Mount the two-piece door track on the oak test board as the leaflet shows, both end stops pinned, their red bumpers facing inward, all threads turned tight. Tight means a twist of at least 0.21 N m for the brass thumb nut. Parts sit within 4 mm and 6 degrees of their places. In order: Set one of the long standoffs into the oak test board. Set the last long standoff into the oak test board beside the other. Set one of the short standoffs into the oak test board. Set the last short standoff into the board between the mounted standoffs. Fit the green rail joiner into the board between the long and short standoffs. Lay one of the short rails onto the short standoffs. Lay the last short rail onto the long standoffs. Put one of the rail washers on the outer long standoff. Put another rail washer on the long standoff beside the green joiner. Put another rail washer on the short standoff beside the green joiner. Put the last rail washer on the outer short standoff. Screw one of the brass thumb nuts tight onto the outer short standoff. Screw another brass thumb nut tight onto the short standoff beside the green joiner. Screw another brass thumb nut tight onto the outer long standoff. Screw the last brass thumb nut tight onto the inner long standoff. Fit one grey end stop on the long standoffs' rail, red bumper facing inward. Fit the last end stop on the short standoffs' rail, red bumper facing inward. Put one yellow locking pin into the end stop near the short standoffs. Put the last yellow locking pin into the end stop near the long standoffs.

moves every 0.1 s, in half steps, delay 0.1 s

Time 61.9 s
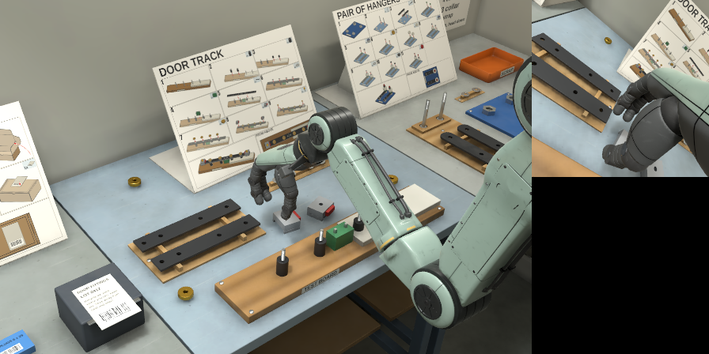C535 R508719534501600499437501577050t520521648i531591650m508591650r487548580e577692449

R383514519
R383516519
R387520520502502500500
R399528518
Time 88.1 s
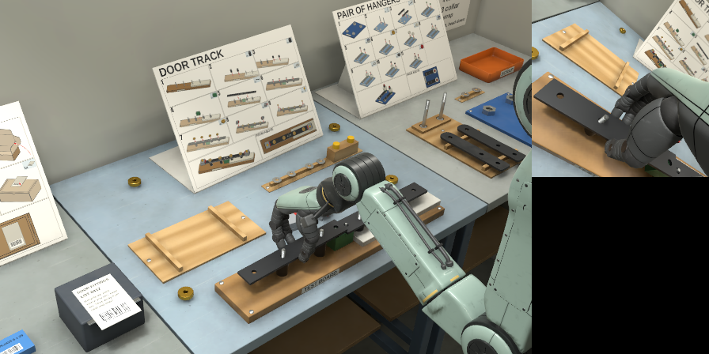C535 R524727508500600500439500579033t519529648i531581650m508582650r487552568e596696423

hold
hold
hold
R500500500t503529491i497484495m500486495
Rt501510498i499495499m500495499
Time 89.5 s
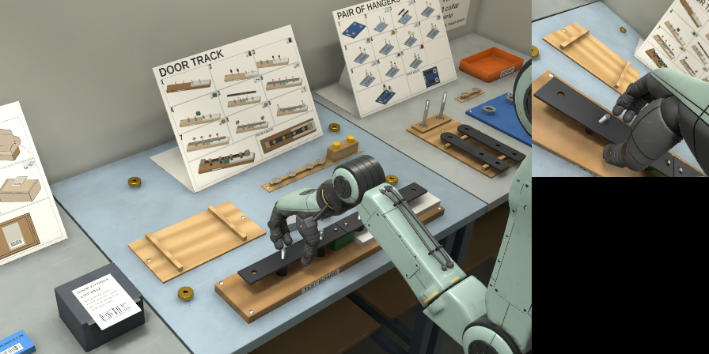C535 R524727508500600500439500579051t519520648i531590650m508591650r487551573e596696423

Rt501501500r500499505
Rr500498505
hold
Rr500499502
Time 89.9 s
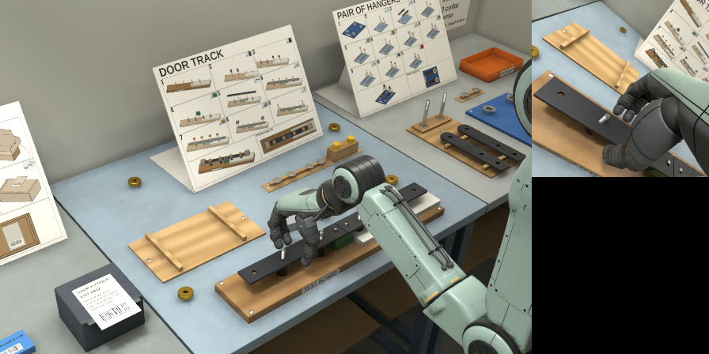C535 R524727508500600500439500579050t520521648i531591650m508591650r487548579e596696423

hold
hold
R500484500
R500466500
R500448500
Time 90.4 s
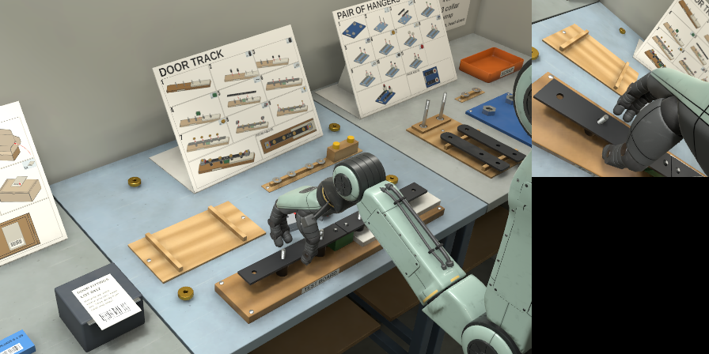C535 R524724508500600500439500579050t520521648i531591650m508591650r487548580e595696423

R500438500
R500444500
R500462500
R500480502
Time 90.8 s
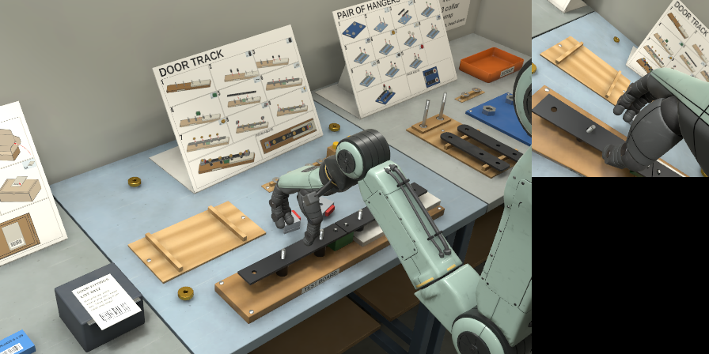C535 R524713508500600500439500579050t520521648i531591650m508591650r487548580e592696427

hold
R500500500
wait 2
Rt500497501i499505501m500495497
Rt499486502i496516502m499479485
Rt500476501i494526501m499464462
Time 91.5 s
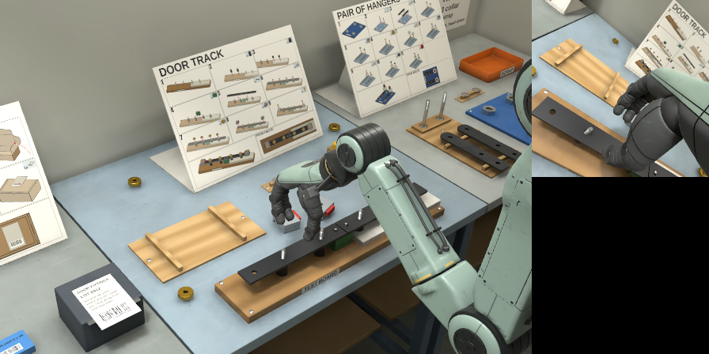C535 R524712508500600500439500579052t520520649i530593651m508588648r487548580e592696428

Rt500472499i493528498m500470451
Rt501478497i493518496m501483461
Ri495508497m501496480
Rt500495499m501498492
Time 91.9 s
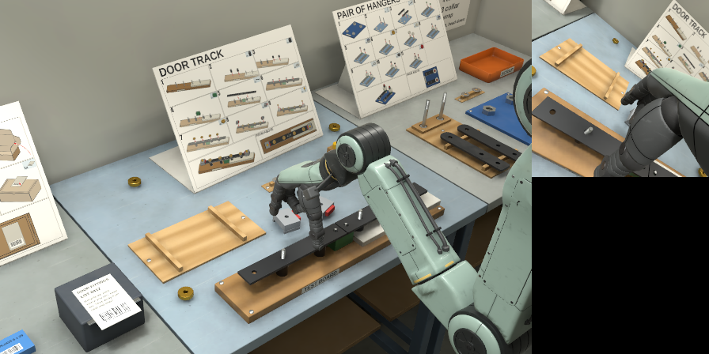C535 R524712508500600500439500579079t520490648i522622650m507552597r487548580e592696428

Rm500500494
hold
R499500504t500502501i500497501
R499504518t500505501i500494501
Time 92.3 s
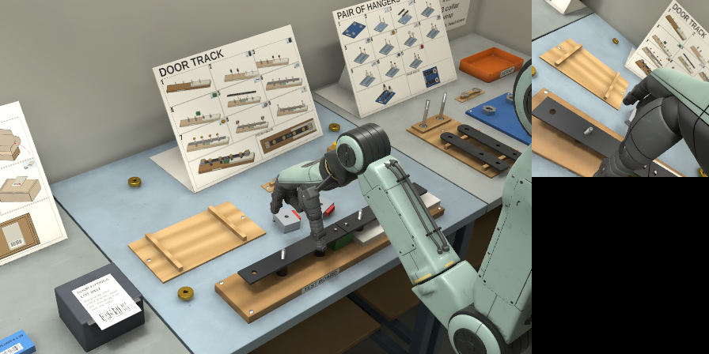C535 R524712508500600500439500579081t520487647i520623649m508552590r487548580e592696428

R497510538t500509501i500491500
R494518564t500511501i499490500
R494526586t500510500i499490499
R493530602t500507499i500490500
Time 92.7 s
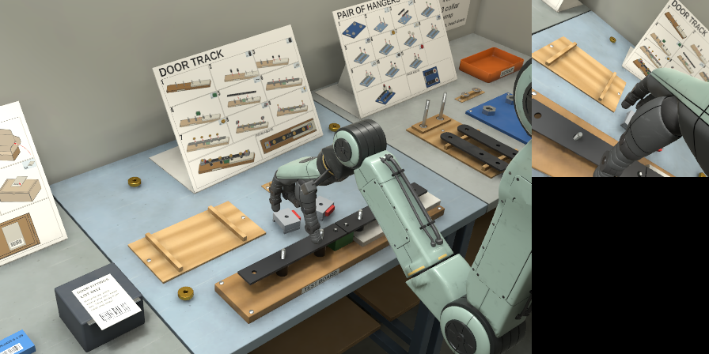C535 R523715519500600499439500579065t520498650i520611650m508552590r487548580e587695436

R493532613t500505499i500489496
R493534615t500507500i501489490
R491534614502500500500t500509500i501490485
R491532614t500510495i502491484
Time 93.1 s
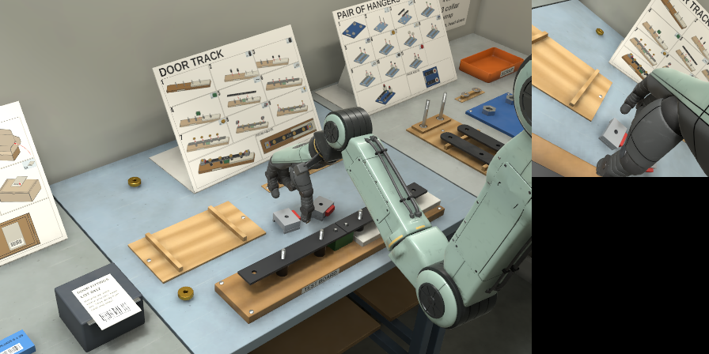C535 R521722543500600499439501579049t520506649i520596643m508552590r487548580e580691453

R493532613t500510488i502491490
R493530606t501510484i502491496
R494528599t502509484i501497499
R494528590t502510490i501496500
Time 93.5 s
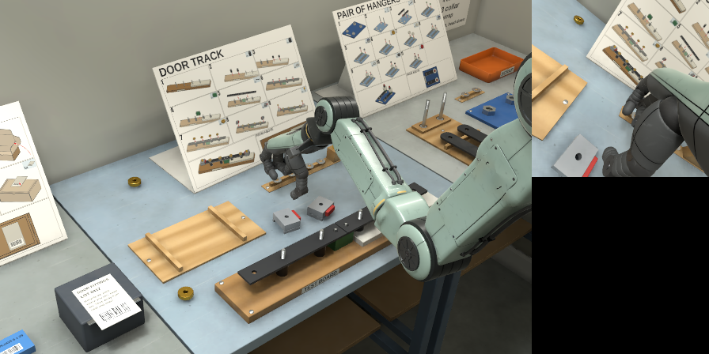C535 R519729567500600498439501579030t521519636i523584631m508552590r487548580e575683471

R495528582t501510495i500498500
R496526568t499502503i500495499m500500499r500500499
R497524548502498500500t500495501i500499500m500501500r500500501
R497518526t500497499r500500501
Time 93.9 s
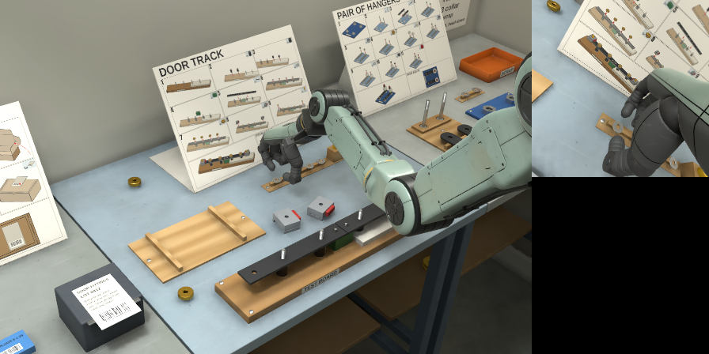C535 R518736584500600498439501579020t521528631i523581630m508552589r487548579e571674485

R498508510t501501498r500500501
hold
Rt501504500
Rt500506498i500495498m500500499r500500498
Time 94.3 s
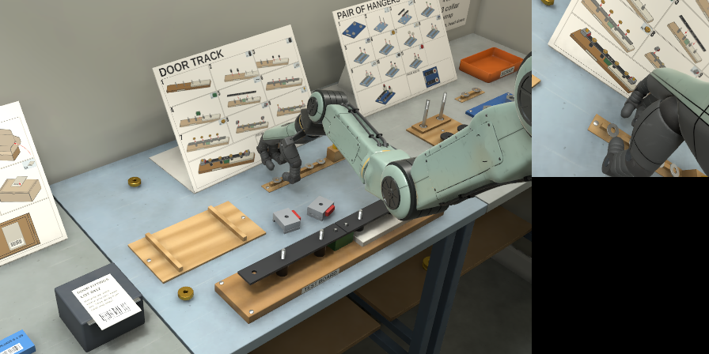C535 R518737586500600499438501579021t522527629i523582630m508553590r487548580e571673486

R498506500502500500500t500501499i500501500m500499500r500500499
R498518500t500501500i500501500
R498524500502500500500t500500501m500500501r500500501
R498520500
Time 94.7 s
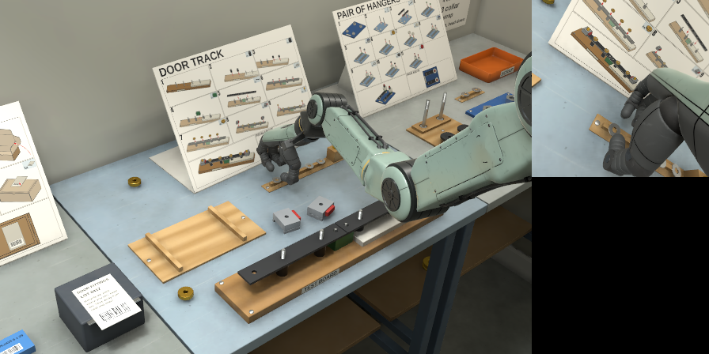C535 R517740586500600500438500579018t522530628i523582630m508552590r487548579e571673486

R498514500
hold
hold
hold
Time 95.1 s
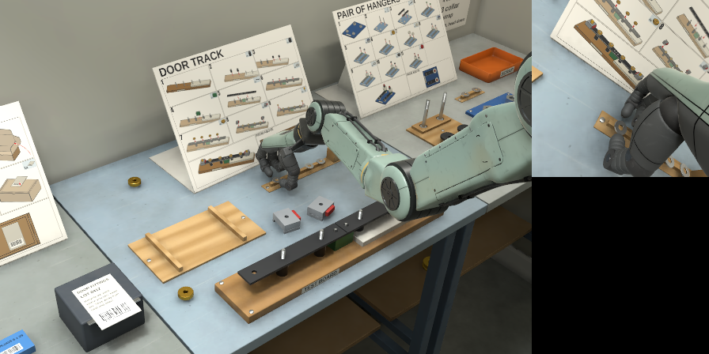C535 R517742586500600501438499579017t522531629i523582630m508553590r487548580e571673486

hold
Rt500503500i500497501
Rt500505500i500496501
Ri501495500
Ri501494500
Ri501494500
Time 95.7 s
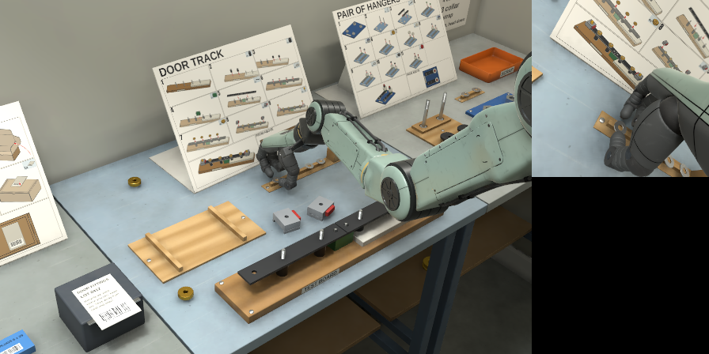C535 R517742586500600501438499579011t523535629i524578631m508553590r487548580e571673486

Rt499501500i500495500
Rt499502500i500495500
Rt500503500i501495500
Rt500499499i500499499
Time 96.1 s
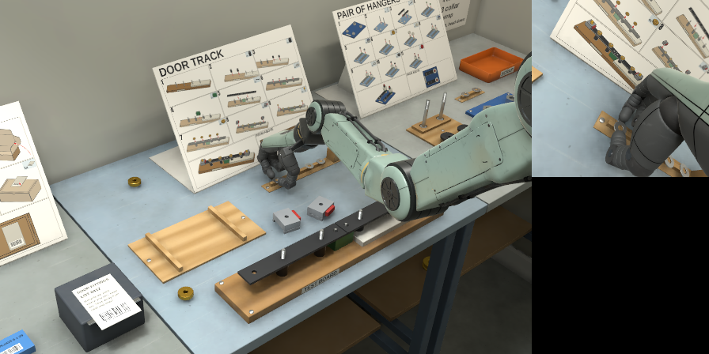C535 R517742586500600501438499579007t522537629i524572631m508553590r487548580e571673486

Rt501501498i501498498m500500498r500500498
Rt500502498i500497498m500499496r500500496
hold
R500496500t500503499i500497499m500500496r500500496
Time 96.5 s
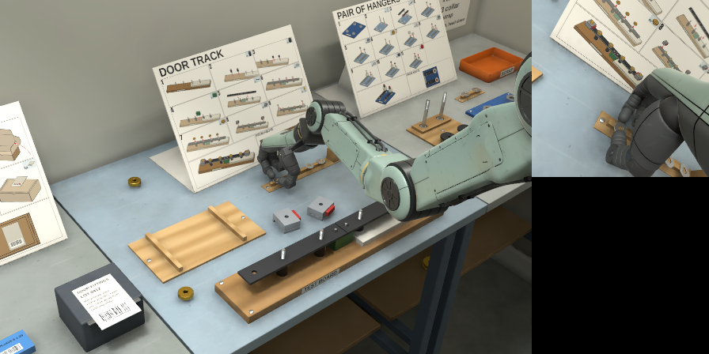C535 R517742586500600501438499579005t522537628i524570630m508552587r487549577e571673486

R500490500i500496499m500500496r500500497
R500486500t500503499m500500496r500500497
R500484500m500500496r500500497
R499478492
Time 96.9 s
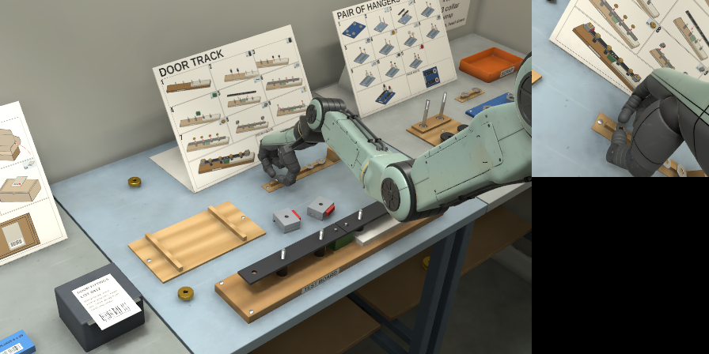C535 R517740586500600501438499579004t522537628i524570631m508552583r487549573e571673485

R500470478m500500497r500501497
R500466455i501497498m500501497
R500468433
R501472419r500502499
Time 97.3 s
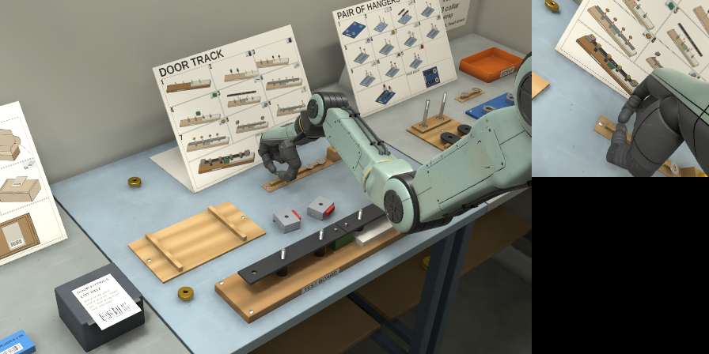C535 R517733579500600501438499579005t522537628i524570631m508553579r487549570e573680476

R501476407
R501478394t500504499i500496499
R501480386
R499480382
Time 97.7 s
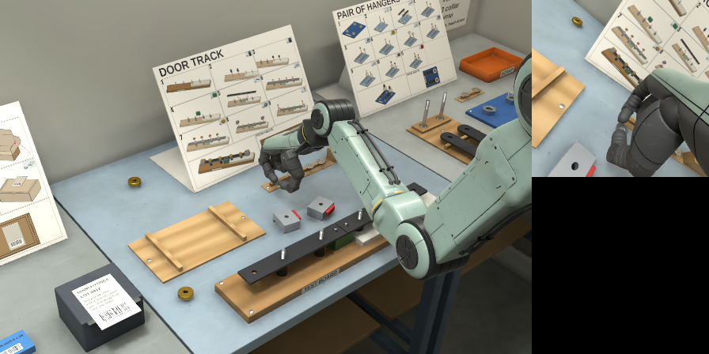C535 R518728558500600502438498579005t522538629i524569631m508553578r487551569e578689458

R499478382
R499480382
R500482380496500499500
R499482382
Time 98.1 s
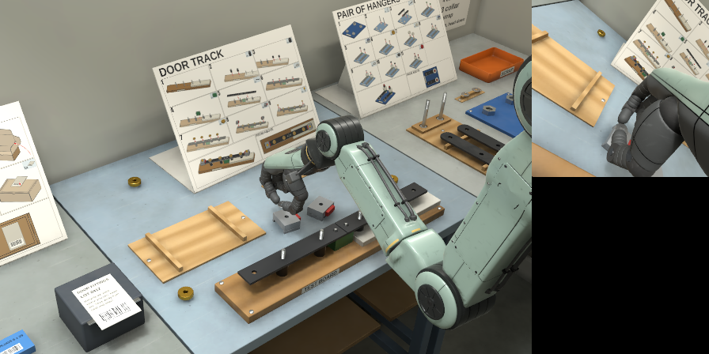C535 R518723532500600502438498579005t522538629i524569631m508553578r487551569e585695439

R500486390
R500492400
R500504425
R500512453
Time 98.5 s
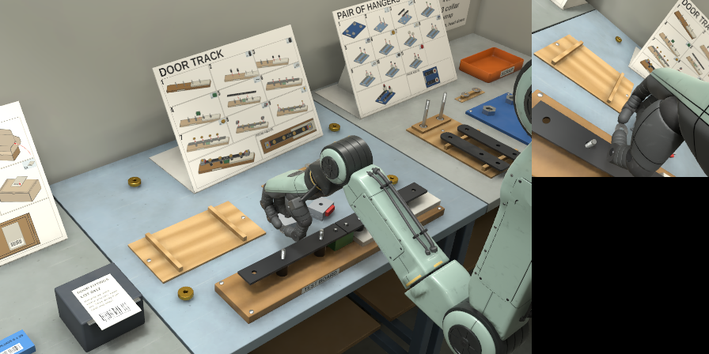C535 R518720509500600501439499579005t522538629i524569631m508553578r487551569e593696426

R500512480
hold
R498502500
hold
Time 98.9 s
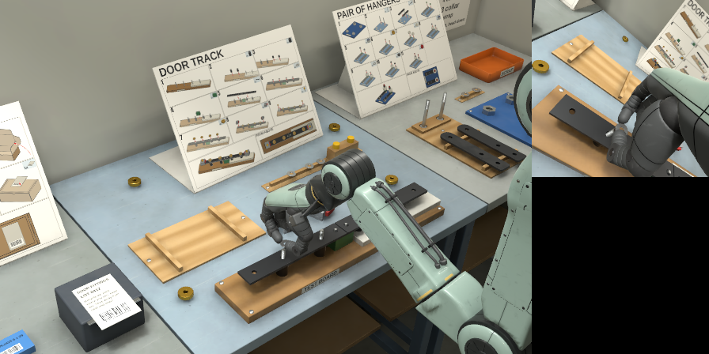C535 R518722505500600500438500579005t522538629i524569631m508553578r487551569e595696425

hold
R498504498
R497510495
R497514495
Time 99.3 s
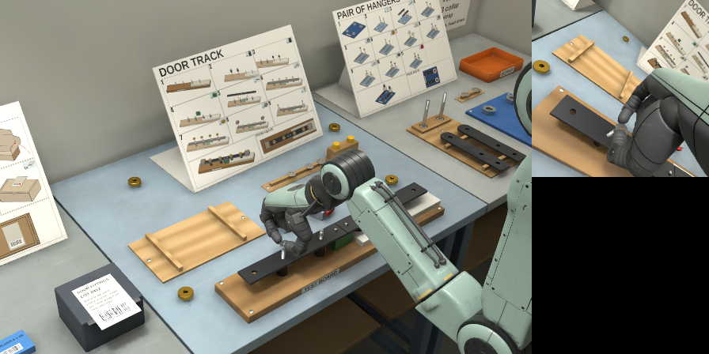C535 R518723504500600500438500579005t522538629i524569631m508553578r487551569e595696424

R496516497
R498518500500498500500
R500520500
R502520500
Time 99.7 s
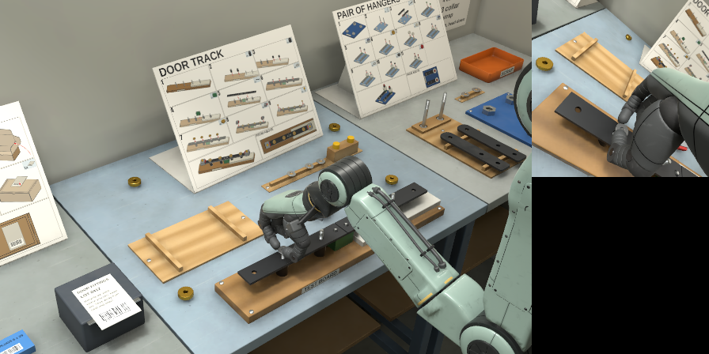C535 R517727504500600500438500578004t522538629i524569631m508553578r487551569e596696423

R500514500
R500508500
hold
hold
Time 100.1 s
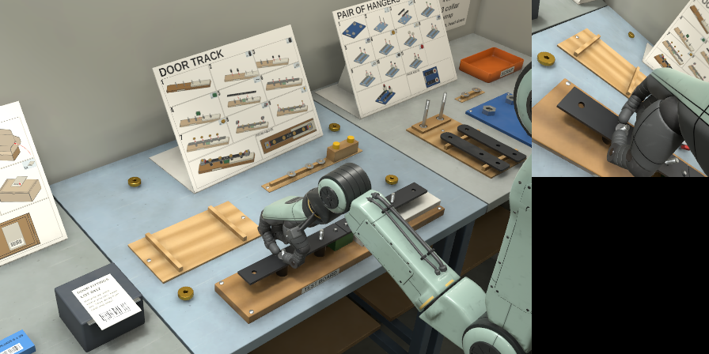C535 R517729504500600500438500578004t522538629i524569631m508553578r487551569e596696423

Rt501503499
Rt500501499i500499499
Rt500499500i500501500
hold
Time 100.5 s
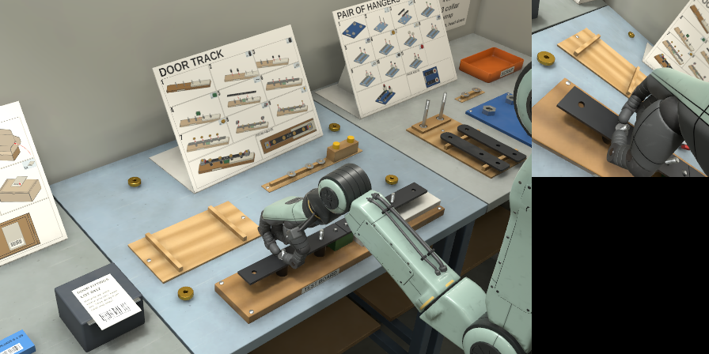C535 R517729504500600500438500578005t522537629i524569631m508553578r487551569e596696423

Rt500499500i500501500
Rt500498500i500502500
Rt500497500i500503500
Rt500495500i499508500m500499504r500499503
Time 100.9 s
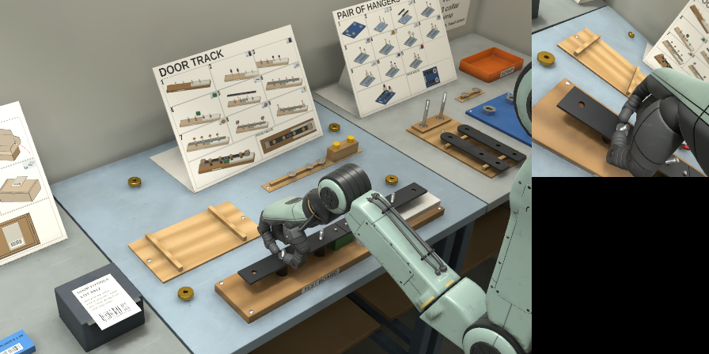C535 R517729504500600500438500578008t522535629i524572631m508553578r487551569e596696423

Rt500492502i498510500m500500507r500499506
Rt501495500m500500507r500498508
Rt500498500m500500507
Rt501502499m500500505r500499504
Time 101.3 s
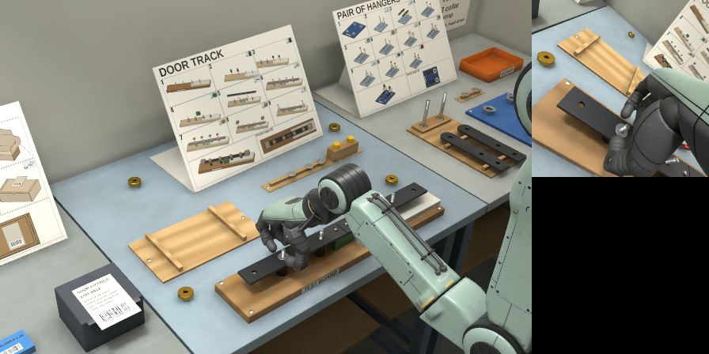C535 R517729504500600500438500578019t522529629i523581631m508553586r487549577e596696423

hold
Rr500499502
Rm500500501
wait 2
R500482500
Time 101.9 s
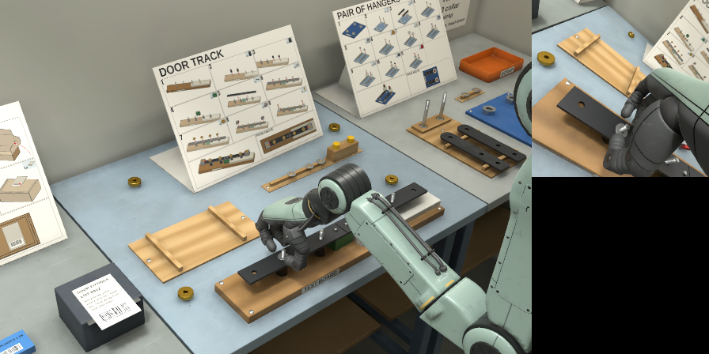C535 R517729504500600500438500578017t523531629i523582631m508552589r487548580e596696423

R501464506
R503462537
R508470577
R511486606
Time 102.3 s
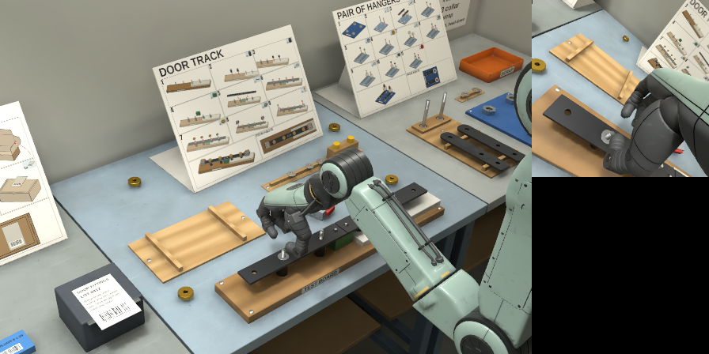C535 R518722512500600500438500578017t523531629i523582631m508552590r487548580e591696429

R513500618
R514508623500502500500
R514512623
R514514621
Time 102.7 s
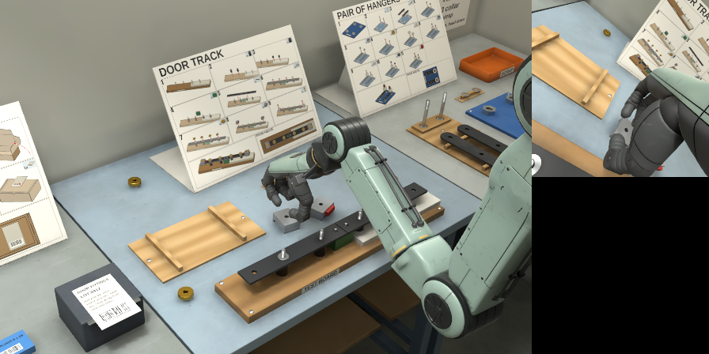C535 R521723539500600499438501578017t523531629i523582631m508552590r487548580e582693447

R514514623
R514514623
R512514620
R512516612
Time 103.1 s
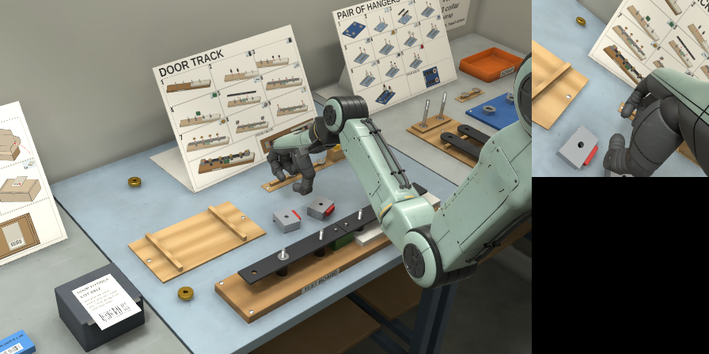C535 R524727565500600499438501578017t523531629i523582631m508552590r487548580e578686467

R511516604
R509520593
R508526579
R508530567
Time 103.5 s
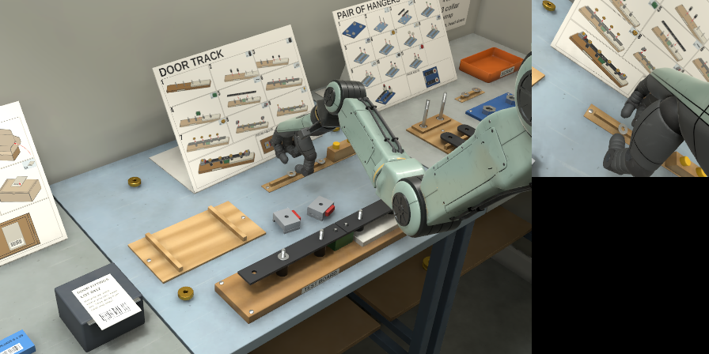C535 R526731586500600499438501578017t523531629i523582631m508552590r487548580e575675485

R506534546
R500532524
R499522508
hold
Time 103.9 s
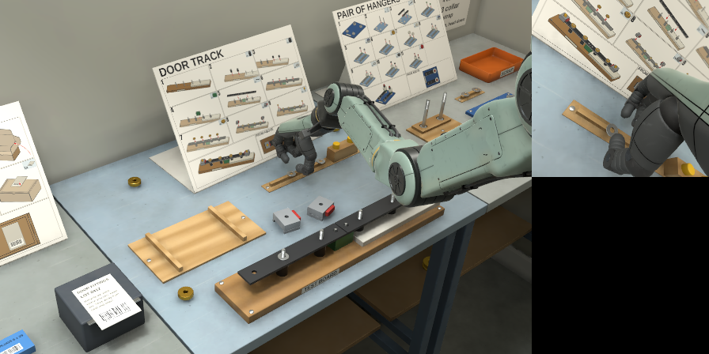C535 R527737593500600499438501579017t523531629i523582631m508552590r487548580e574669491

hold
hold
R498512500
R496524499500500498500
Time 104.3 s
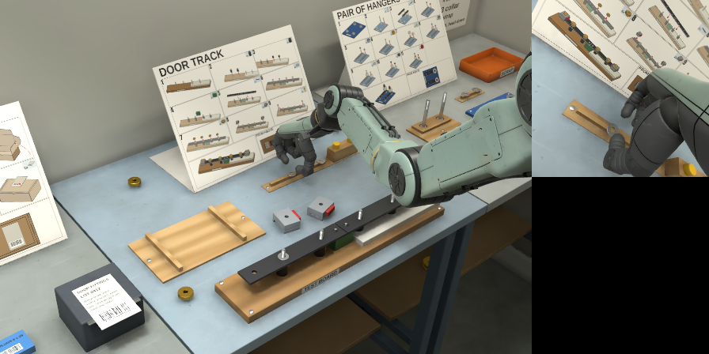C535 R527738593500600500438500579017t523531629i523582631m508552590r487548580e574669491

R496524499
R498518500
hold
hold
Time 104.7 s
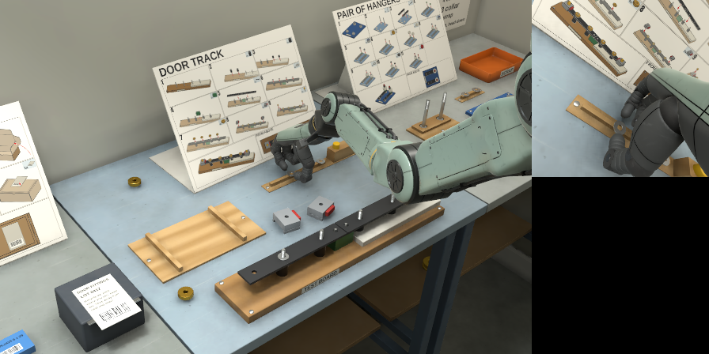C535 R526742593501600500438501579017t523531629i523582631m508552590r487548580e573669492

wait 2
Rt499502500i500498500
Rt500505500i501494500
hold
Ri501494500
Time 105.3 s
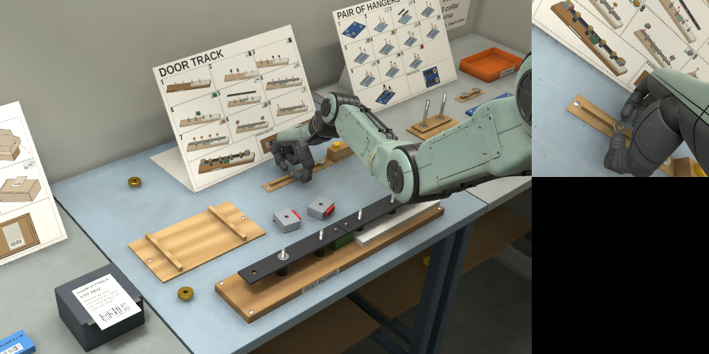C535 R526742593501600500438501579013t522534629i523578631m508552590r487548580e574669492

Rt500502500i501494500
Ri501494500
Rt500502500i501494500
Rt499503500i500494500
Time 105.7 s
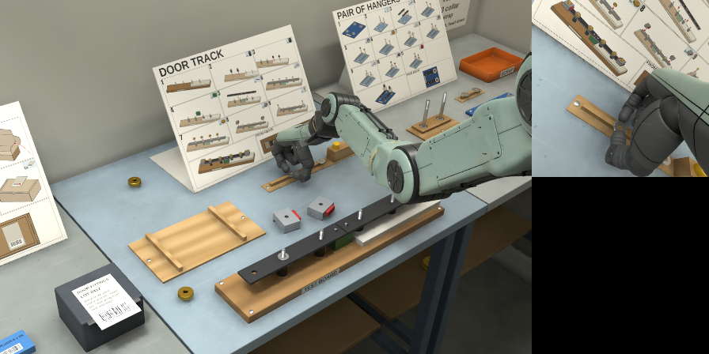C535 R526742593501600500438501579006t522536629i524571631m508552590r487548580e574669492

R500502500t500500499i500499499
Rt500502498i500497497m500500497r500501497
R500502500m500500496r500500496
R500494500t501504499i501496499
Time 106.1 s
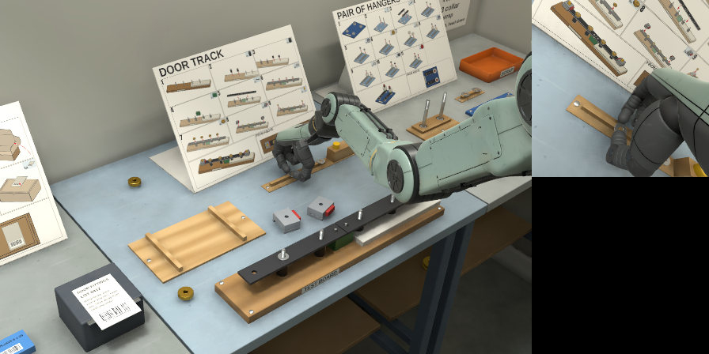C535 R526742593501600500438501579005t522537628i524570630m508553588r487549578e573669492

R500486500m500500496r500500497
R500480500m500500496r500500497
R501478496m500500496r500500497
R502472478500502500500m500500496r500500497
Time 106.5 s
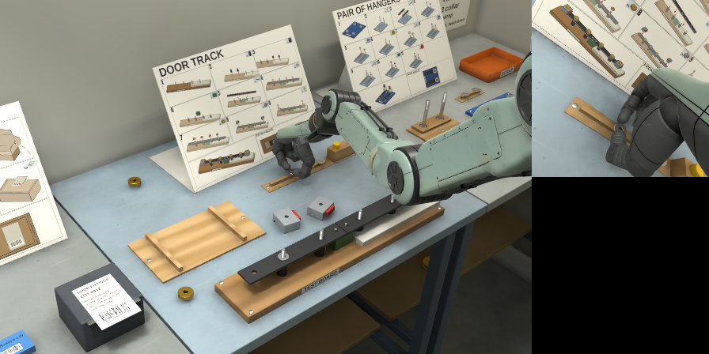C535 R526739593501600500438500579005t523537629i525569631m508553582r487548574e574670491

R506464456
R509466439500502500500m500500497r500501497
R511472429500504500500
R511476421
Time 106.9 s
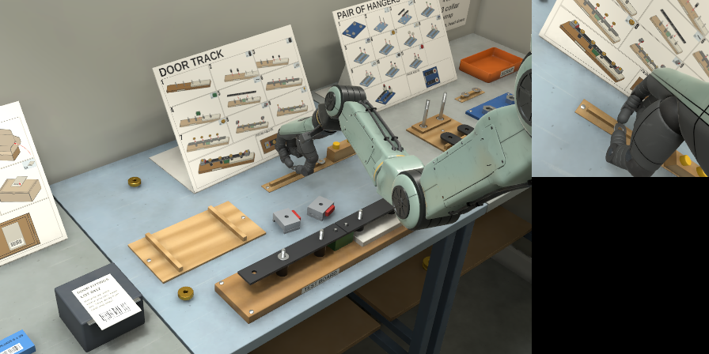C535 R528732583501600501440500580005t523537629i525569631m508553579r487549571e577680477

R514478413498504500500m500501499r500502499
R516480403498506500500
R516480393498506502500
R517478387498504500500
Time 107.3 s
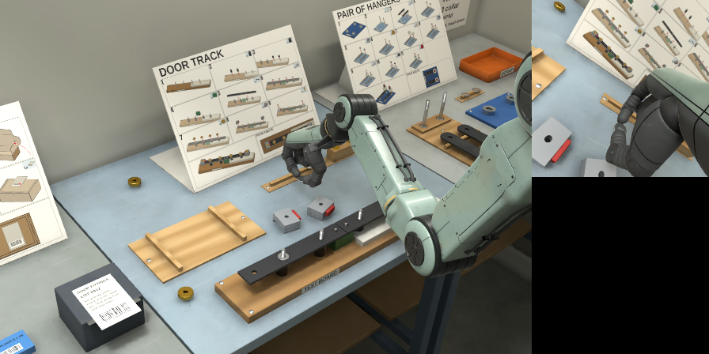C535 R531727563500600501443499582005t523537629i525569631m508554578r487551569e582690459

R517478383498504500500
R518478381498506500500
R517482383498506500500
R516488389498506500500
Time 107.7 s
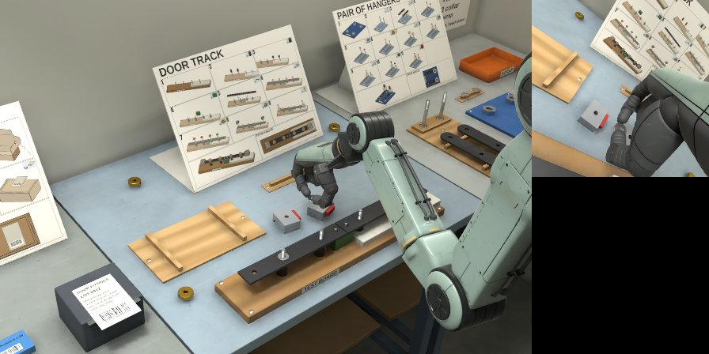C535 R535722537500600502447498584005t523537629i525569631m508554578r487551569e589695437

R514496411
R509508441496502499500
R503514470
R500508490
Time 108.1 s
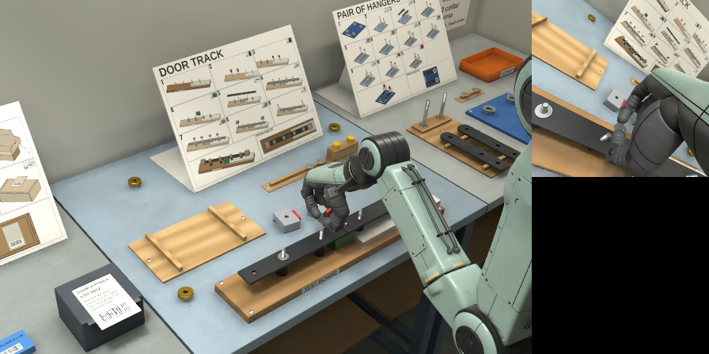C535 R538722520500600501449499586005t523537629i525569631m508554578r487551569e594696425

hold
hold
R500506500
R498514500498500502500
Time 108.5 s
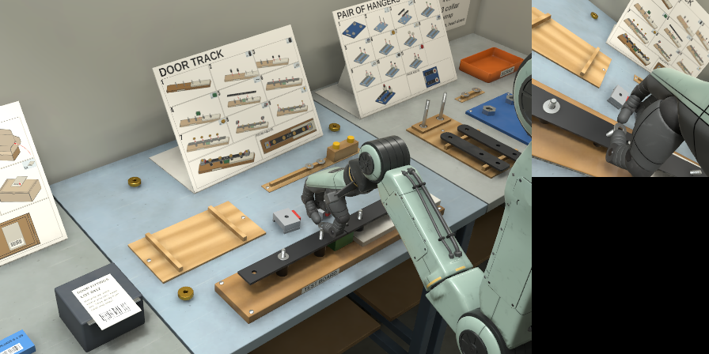C535 R538722520500600500449500586005t523537629i525569631m508554578r487551569e594696425

R498516500
R498516500
R500518500
R500520498
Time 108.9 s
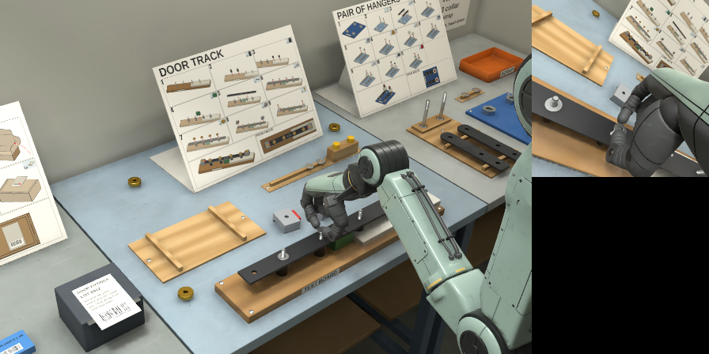C535 R537726520499600499449500586005t523537629i525569631m508554578r487551569e595696424

R500516500
R500512500
R500508500
R500502500
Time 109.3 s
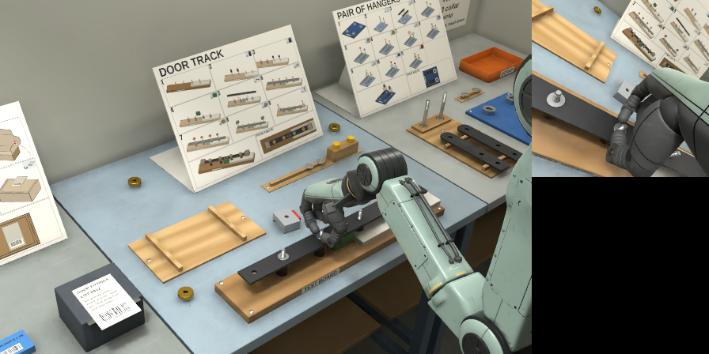C535 R537729520499600499449500586005t523537629i525569631m508554578r487551569e595696423

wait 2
Rt500503499i500498499
Rt500501500i500499500
Rt500499500i500501500
hold
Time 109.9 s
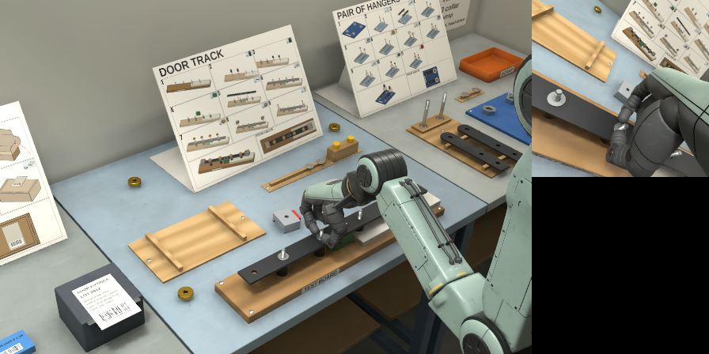C535 R537729520499600499449500586006t523537629i525569631m508554578r487551569e595696423

Rt500498500i500502500
hold
Rt500496500i500503500
Rt500494500i499508500m500499503r500499503
